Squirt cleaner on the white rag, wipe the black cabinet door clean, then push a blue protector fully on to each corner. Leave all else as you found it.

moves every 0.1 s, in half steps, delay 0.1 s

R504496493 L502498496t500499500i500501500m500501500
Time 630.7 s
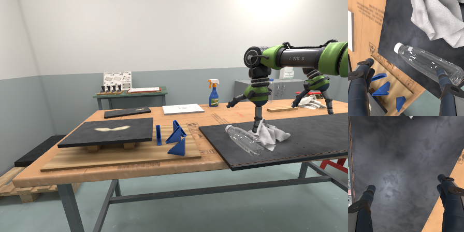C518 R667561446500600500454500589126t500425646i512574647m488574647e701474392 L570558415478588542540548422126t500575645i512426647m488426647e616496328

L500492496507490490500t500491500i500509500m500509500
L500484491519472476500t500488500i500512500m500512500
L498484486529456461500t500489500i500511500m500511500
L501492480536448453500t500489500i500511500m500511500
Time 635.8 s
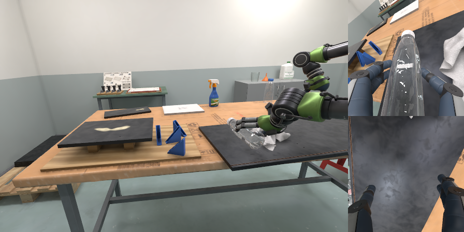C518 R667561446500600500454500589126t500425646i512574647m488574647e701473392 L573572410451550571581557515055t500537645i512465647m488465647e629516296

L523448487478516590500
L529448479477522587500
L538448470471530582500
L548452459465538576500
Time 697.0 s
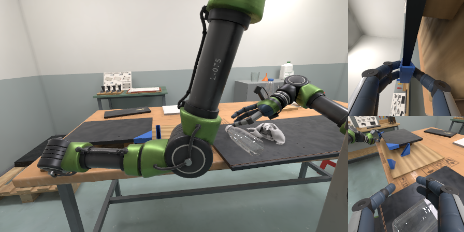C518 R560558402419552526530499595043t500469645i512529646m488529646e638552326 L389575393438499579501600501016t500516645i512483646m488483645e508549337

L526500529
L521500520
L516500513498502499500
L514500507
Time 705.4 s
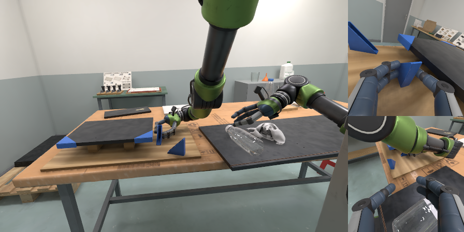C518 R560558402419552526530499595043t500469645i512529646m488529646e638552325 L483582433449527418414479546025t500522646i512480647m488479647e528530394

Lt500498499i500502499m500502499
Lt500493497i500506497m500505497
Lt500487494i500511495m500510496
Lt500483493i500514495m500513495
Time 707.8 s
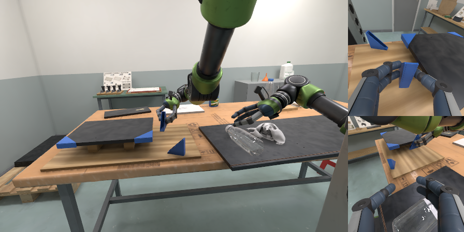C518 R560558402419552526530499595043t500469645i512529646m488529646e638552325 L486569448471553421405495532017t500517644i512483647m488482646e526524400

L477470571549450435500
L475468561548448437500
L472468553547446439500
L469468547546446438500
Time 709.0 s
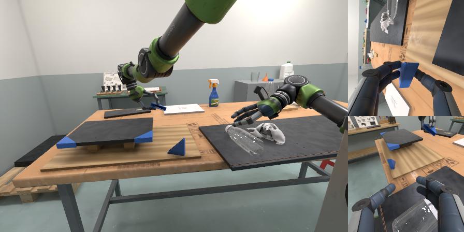C518 R560558402419552526530499595043t500469645i512529646m488529646e638552325 L473557474583556503445582484017t500517645i512483647m488482646e485502404

L476484517529458457500
L486490509517474475500
L497496501
hold
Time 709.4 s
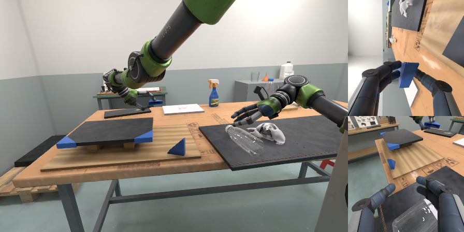C518 R560558402419552526530499595043t500469645i512529646m488529646e638552325 L469555478590533529469594488017t500517645i512483647m488482646e479505397

hold
hold
hold
hold
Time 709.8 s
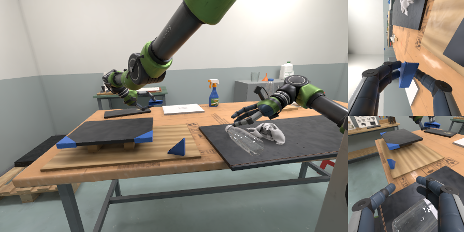C518 R560558402419552526530499595043t500469645i512529646m488529646e638552325 L469555478590533530469594488017t500517645i512483647m488482646e479506396

L506498497
hold
hold
hold
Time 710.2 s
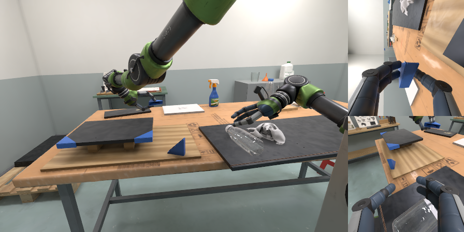C518 R560558402419552526530499595043t500469645i512529646m488529646e638552325 L469555478589533530469594488017t500517645i512483647m488482646e479507396

hold
hold
B499504500
B498510500
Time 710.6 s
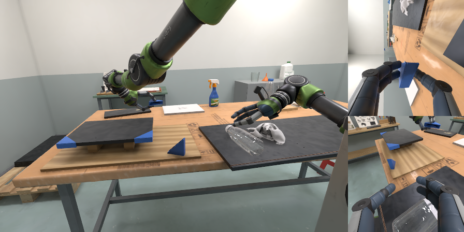C518 R560558402419552526530499595043t500469645i512529646m488529646e638552325 L469555478590533530469594488017t500517645i512483647m488482646e479507396

B496519500
B495526499
R495500497500500500500 B494534499
B492540500
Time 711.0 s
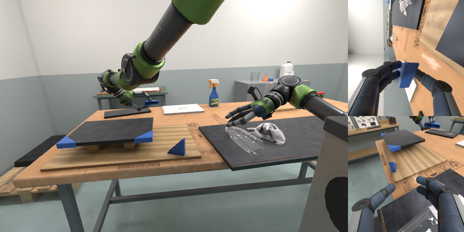C518 R552558401418552526530499595043t500469645i512529646m488529646e631552325 L462555477589533530469594488017t500517645i512483647m488482646e472507396

B491546500
B490551499
B489556499
R501498498 B488559499
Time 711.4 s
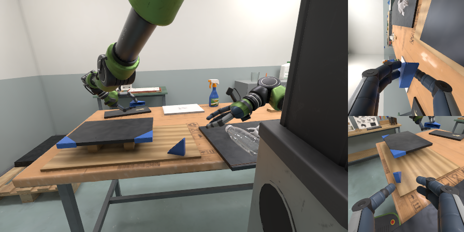C518 R531558399418552526530499595043t500469645i512529646m488529646e612552323 L441555476590533530469594488017t500517645i512483647m488482646e453507394

B488562499
B488564499
B487565499
B487564499
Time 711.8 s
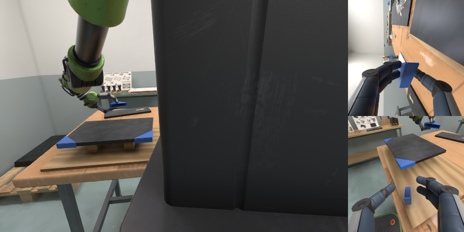C518 R505558397419552526531499595043t500469645i512529646m488529646e586552320 L415555474590533530469594488017t500517645i512483647m488482646e427507392

B488563499
B488561499
B489558499
B489555500
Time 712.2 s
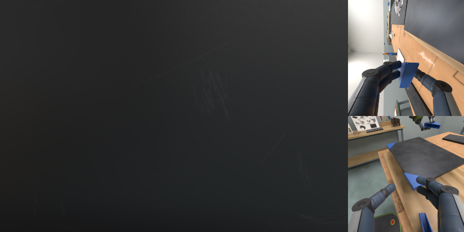C518 R479558395419552527531499595043t500469645i512529646m488529646e559552318 L389555472590533529469594488017t500517645i512483647m488482646e401507390

B490550500
Lt500488495i500514494m500514494 B491544499
B493537499
B494531500
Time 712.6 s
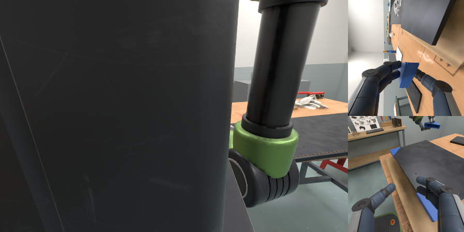C518 R458558393419552527531499595043t500469645i512529646m488529646e538552316 L368555470590533529469595489017t500517645i512483646m488482646e379507389

B496524500
B497516500
B498508500
hold
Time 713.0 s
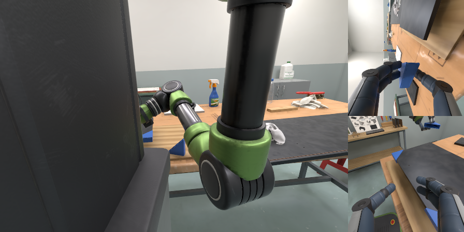C518 R449558393419552527531499595043t500469645i512529646m488529646e527552315 L359555470590533529469595488017t500518644i512484646m488483646e369507388

hold
hold
hold
hold
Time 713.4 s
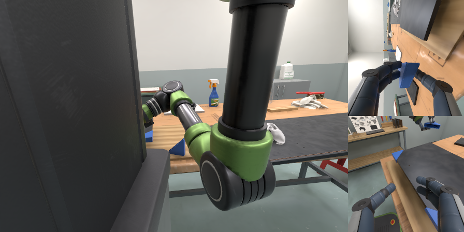C518 R450558393419552527531499595043t500469645i512529646m488529646e527552315 L360555470590533529469594489017t500518644i512484646m488483646e368507388

L513534489502494496500
L529568479504488493500
L546596468506484489500
L550596465507482490500
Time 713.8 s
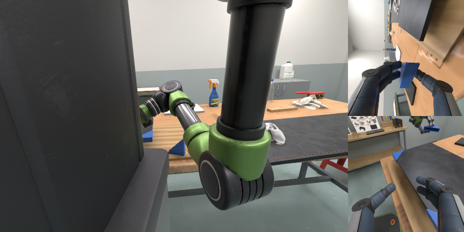C518 R449558393419552527531499595043t500469645i512529646m488529646e526552315 L361561468589531533472595488017t500518644i512484646m488483646e369510386

L549578462506486492500
L544558462
L533532472
hold
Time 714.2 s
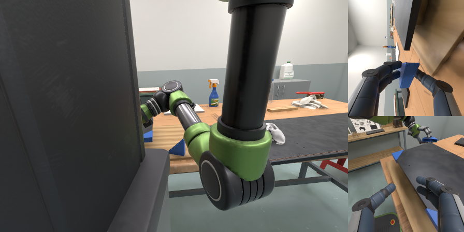C518 R449558393419552527531499595043t500469645i512529646m488529646e527552315 L369573463588526540476597489017t500518644i512484646m488483646e376524377

hold
L505498496
hold
hold
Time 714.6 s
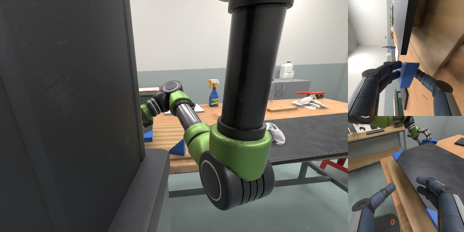C518 R449558393419552527531499595043t500469645i512529646m488529646e526552315 L370575462588526540477597489017t500518644i512484646m488483646e378527375

hold
L515498492499502493500
L528496490497506487500
L531498487497506487500
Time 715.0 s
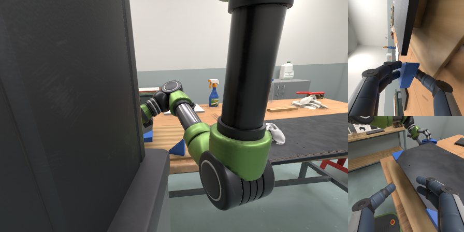C518 R449558393419552527531499595043t500469645i512529646m488529646e526552315 L371575461589524539478597489017t500518644i512484646m488483646e378527375

L523496490
L514498489
L512498490
L509498491
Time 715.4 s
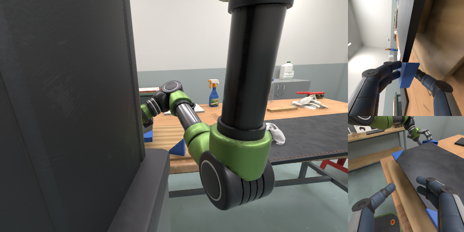C518 R449558393419552527531499595043t500469645i512529646m488529646e526552315 L375575460590521537482598489017t500518644i512484646m488483646e379528374

L509498491
L509498491
L511498492
L513498489
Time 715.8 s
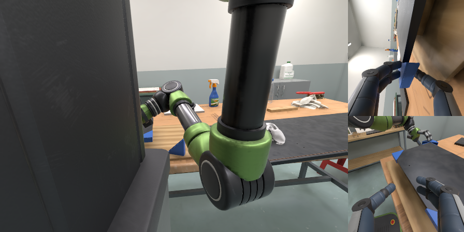C518 R449558393419552527531499595043t500469645i512529646m488529646e526552315 L376575459590521537482598489017t500518644i512484646m488483646e381530373

L514498487
hold
L508498493
hold
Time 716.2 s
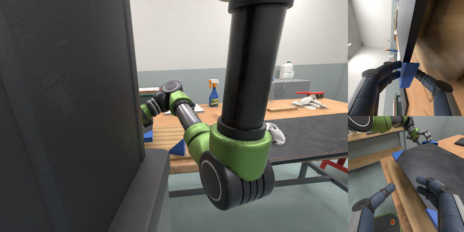C518 R449558393419552527531499595043t500469645i512529646m488529646e526552315 L377575457590521537482598489017t500518644i512484646m488483646e382532371

hold
hold
hold
hold
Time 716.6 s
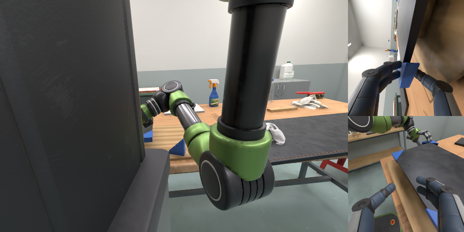C518 R449558393419552527531499595043t500469645i512529646m488529646e526552315 L378575457591521537482598489017t500518644i512484646m488483646e383532371

L514498489
L525496482
L536496474499500502500
L537496472
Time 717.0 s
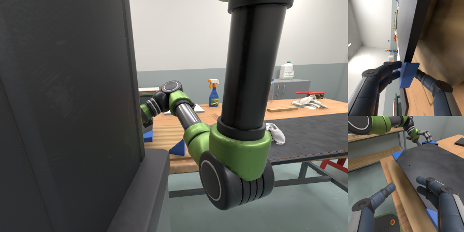C518 R449558393419552527531499595043t500469645i512529646m488529646e526552315 L380575456590521537482598489017t500518644i512484646m488483646e384533370

L531498475
L522498480
L515498485
L511498488
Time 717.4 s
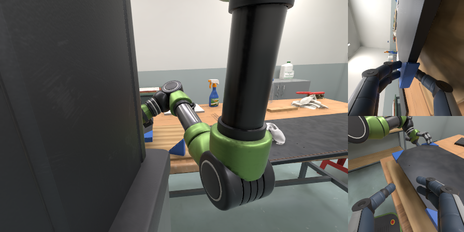C518 R449558393419552527531499595043t500469645i512529646m488529646e526552315 L384575453590522537481598488017t500518644i512484646m488483646e388538365

hold
L506498492
hold
hold
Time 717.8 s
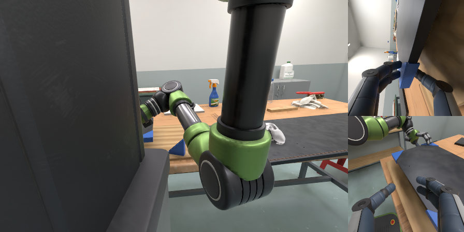C518 R449558393419552527531499595043t500469645i512529646m488529646e526552315 L385575452590522537482598488017t500518644i512484646m488483646e389539363

L505498496
hold
Lt500493499i500507498m500506498
Lt500501500i500501500m500501500
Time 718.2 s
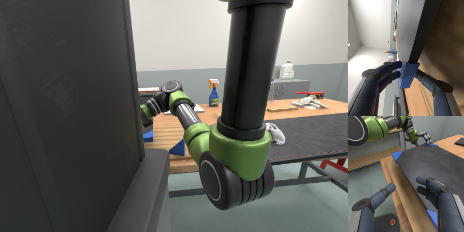C518 R449558393419552527531499595043t500469645i512529646m488529646e526552315 L385575452590522537482598488017t500518644i512484646m488483646e389539363

L504498497t500501500i500499500m500499500
Lt500502500i500497500m500497500
Lt500503500i500496500m500496500
hold
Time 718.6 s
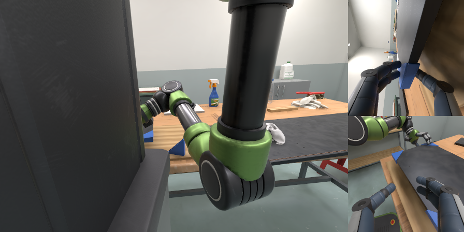C518 R449558393419552527531499595043t500469645i512529646m488529646e526552315 L385575451590521537482598488022t500521645i512482646m488481646e389539363

Li500496500
Lt500502500m500498500
Lm500498500
Li500498500
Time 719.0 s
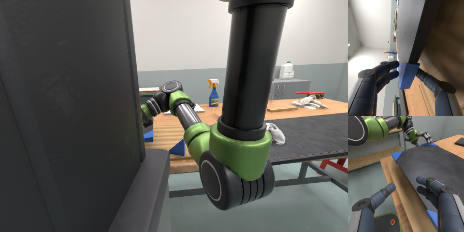C518 R449558393419552527531499595043t500469645i512529646m488529646e526552315 L385575451590521537482598488029t500524645i512478646m488478646e389539363

Lt500501500
L501498498
hold
hold
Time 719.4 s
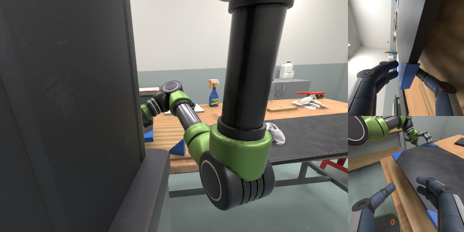C518 R449558393419552527531499595043t500469645i512529646m488529646e526552315 L385575451590521537482598488031t500525645i512476646m488477646e389539363

L501498498
hold
hold
hold
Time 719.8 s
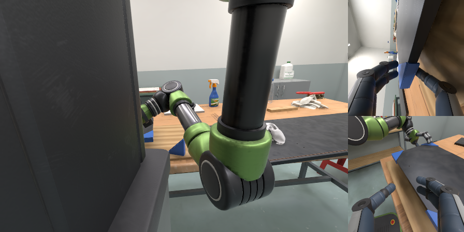C518 R449558393419552527531499595043t500469645i512529646m488529646e526552315 L385575452590521537482598488031t500525645i512476646m488477646e389539364

hold
L501498498
hold
hold
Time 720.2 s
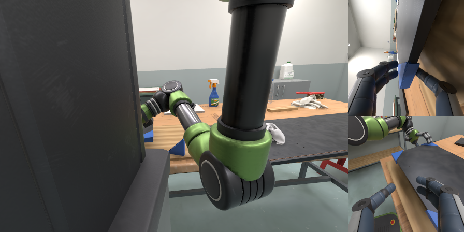C518 R449558393419552527531499595043t500469645i512529646m488529646e526552315 L385575452590521537482598488031t500525645i512476646m488477646e389539364

R498502461496502500500 L465496502
R495504427489504499500 L433490508
R495504427489504499500 L407470519500502500500
R497502453 L404448529498504499500
